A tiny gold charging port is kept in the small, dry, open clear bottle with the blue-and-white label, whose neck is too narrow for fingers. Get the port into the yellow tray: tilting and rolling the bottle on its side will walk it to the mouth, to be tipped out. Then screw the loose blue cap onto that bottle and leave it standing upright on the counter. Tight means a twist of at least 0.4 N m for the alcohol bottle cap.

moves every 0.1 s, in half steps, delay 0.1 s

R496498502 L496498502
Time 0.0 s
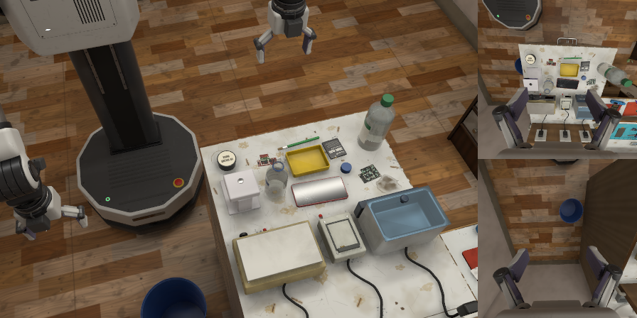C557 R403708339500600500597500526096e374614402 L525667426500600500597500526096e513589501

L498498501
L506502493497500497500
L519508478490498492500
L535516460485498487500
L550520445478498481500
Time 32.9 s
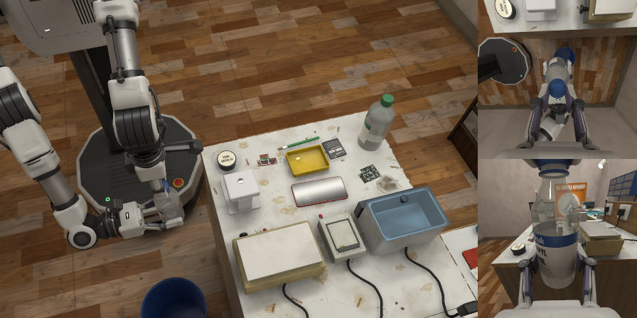C557 R460729361597499525525500403055e377672393 L457698360502600501505501400028e444603427

L499500503500540500500
L499500503500522500500
hold
L499500503500504500500
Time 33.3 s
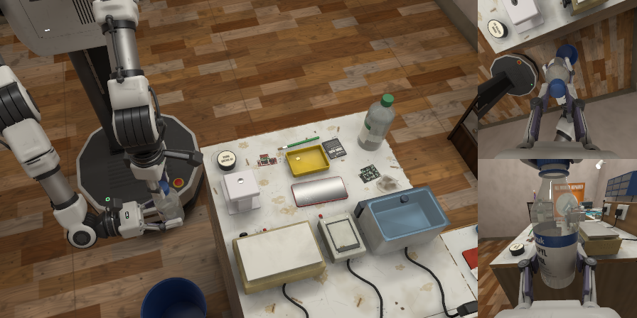C557 R460729361597499524524500403055e378672393 L457698360502600501489502401028e444603427

hold
R498496505500496500516
hold
hold
hold
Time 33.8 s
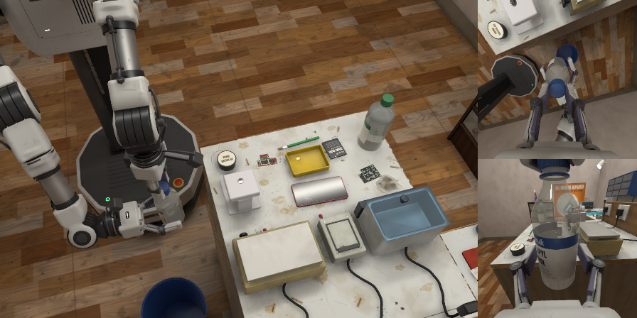C557 R460729361597499525525500403072e377672393 L457698360502600501487502401028e444603426

R492498501500498500519 L502492504
R469498494 L510468508498502501500
R444498488 L526446514497506503500
R425496486 L562444529497514503500
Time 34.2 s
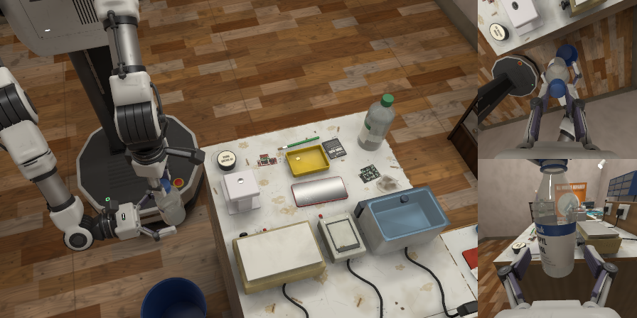C557 R455729359597499526526500403091e375671391 L459693361501600500485500401028e445599429

R421496485 L594458543498522501500
R435498488 L615478549500526500500
R456500489 L620490551501528497500
R475500494 L622496552501528497500
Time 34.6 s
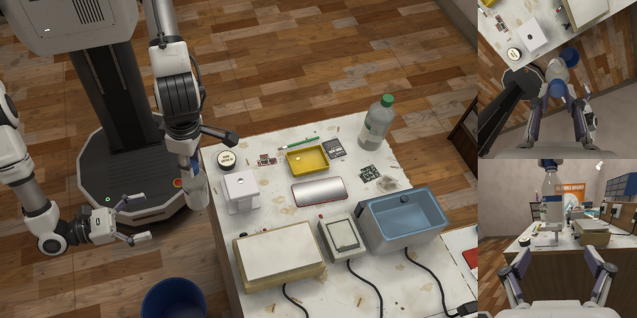C557 R442729356597499526526500403091e368668387 L480687369499600499469499405028e463592436

R489498500 L622496552503528497500
L621496553501526497500
L621498553501526497500
L621504553501528497500
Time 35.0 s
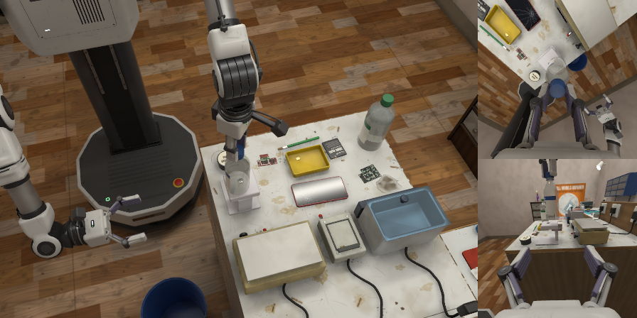C557 R441729356597499526526500403091e367667386 L507687381499600499449499414028e484592446

L611514546501526497500
L582544535501518497500
L550572523502512495500
L522594510
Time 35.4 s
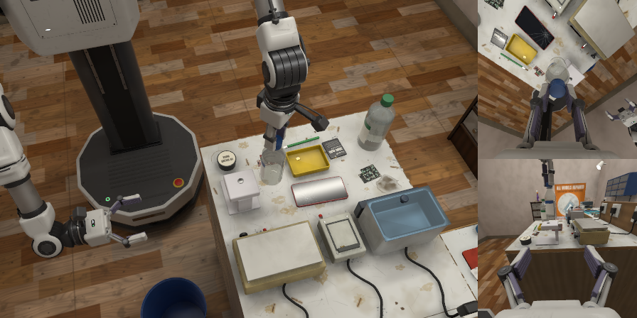C557 R441729356597499526526500403091e367668386 L522695387499600500440499420028e499598450

L506596504
L499586503
L497566503
L497544503498500501500
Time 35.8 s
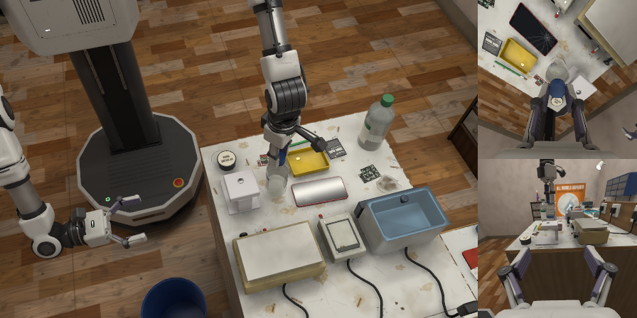C557 R441729356597499526526500403091e367667386 L523713387501600501439501421028e501607444

L497524503
hold
L496502502
hold
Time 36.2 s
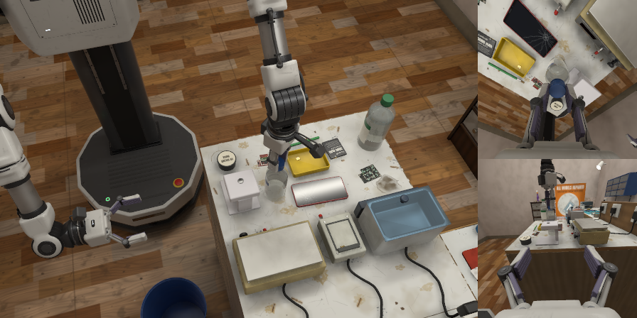C557 R441729356597499526526500403091e367667386 L523716387500600500439500421028e502609443

hold
L499498503
hold
hold
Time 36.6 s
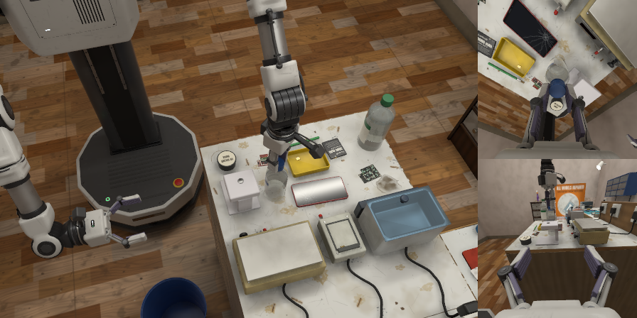C557 R441729356597499526526500403091e367668386 L523716387500600500439500421028e502609443

R495496504
hold
hold
hold
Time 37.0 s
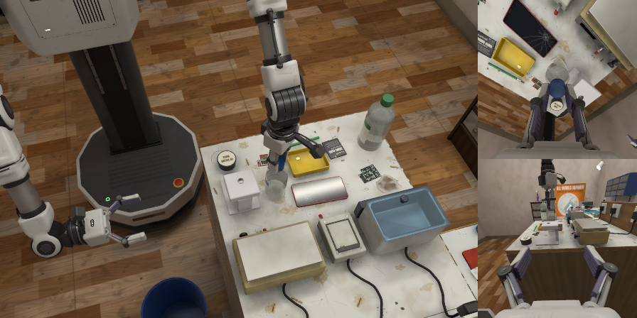C557 R441729356597499526526500403091e367667386 L523716387500600500439500421028e502609443

L496498502500500500514
hold
hold
hold
L499492503499500498518
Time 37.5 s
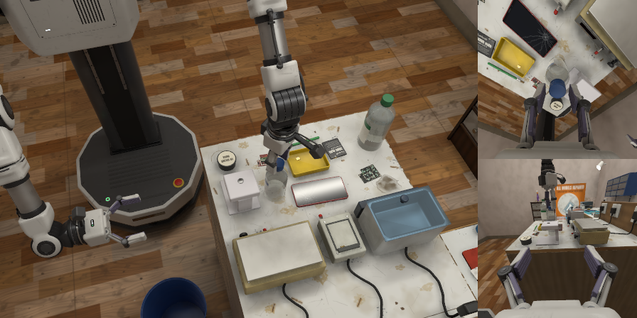C557 R441729356596499526526500404091e367667386 L523716387500600500439500421042e502609443

L499470503
L497444503
L496420502
L496414502
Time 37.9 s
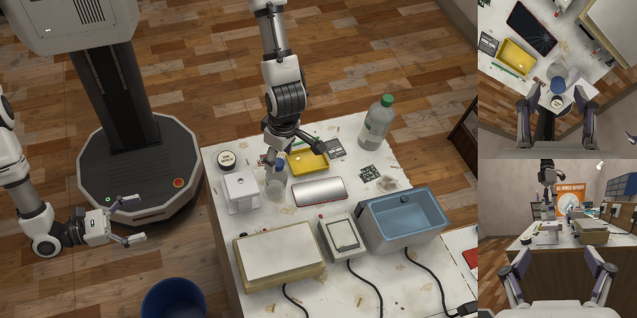C557 R441729356596499526526500404091e367667386 L523709387500600499439500421060e501604447

L496422502
L496440502
L498466501
L498486501
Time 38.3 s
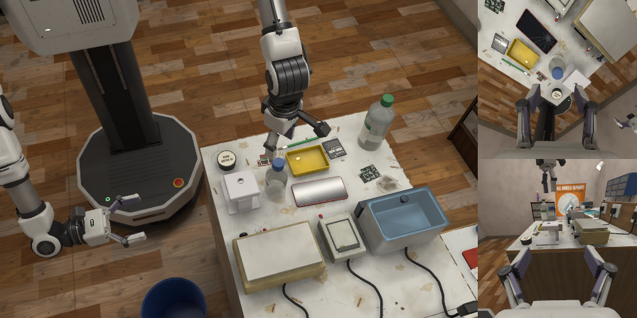C557 R440729356596499526526500404091e367667386 L523695387501600499439500421060e499598451

hold
hold
hold
hold
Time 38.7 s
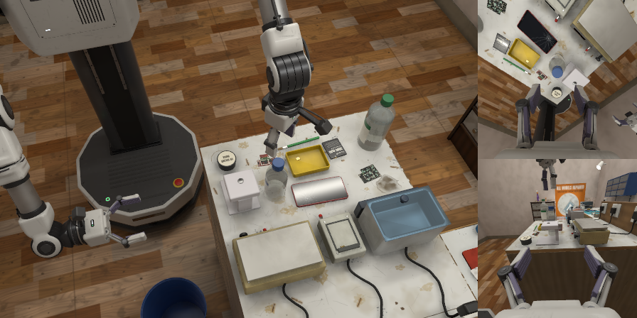C557 R441729356596499526526500403091e367667386 L523695387500600500439500421060e499598451

hold
L496498502
hold
hold
